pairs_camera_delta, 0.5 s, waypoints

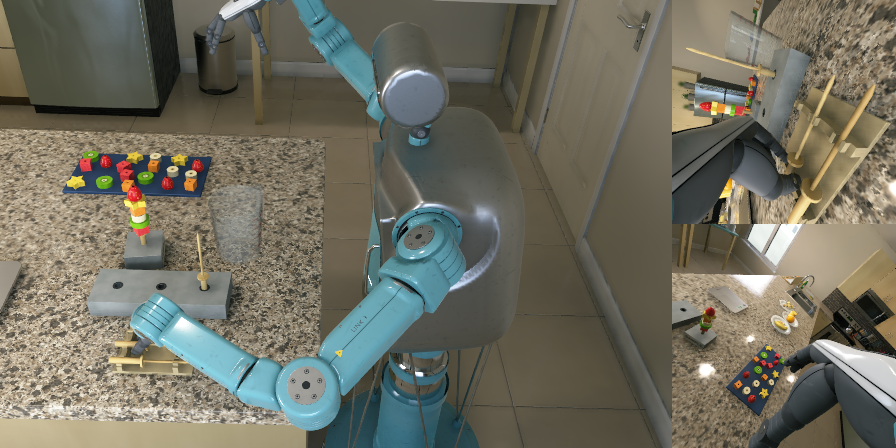R -222 -398 1472, -3 79 62, -100 -2 -3, 96, tips 15 -12 123, 21 106 124, 4 106 125. L -379 227 1245, -54 66 53, -2 62 -79, 10, tips 15 -29 124, 16 -65 125, 6 -44 74. Base. Camera 991, 4 -78 -62

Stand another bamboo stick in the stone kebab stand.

L: position x=+0 y=+1 z=+1 grip=-8 thumb thumb_x=+0 thumb_y=-6 thumb_z=+0 index index_x=+0 index_y=+6 index_z=+0 middle middle_x=+0 middle_y=+0 middle_z=+0 | base forward=+0 left=+0 turn_left=+0.0
